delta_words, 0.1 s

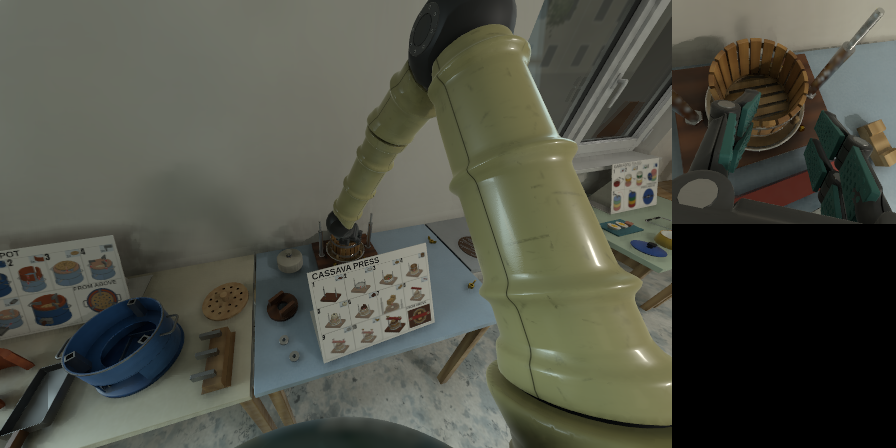R 57 580 692, 19 76 62, 96 -3 -27, 56. Base. Camera 779, 0 60 80, 100 0 0

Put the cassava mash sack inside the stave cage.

R left 42 near 30 ccw 4 B500500500
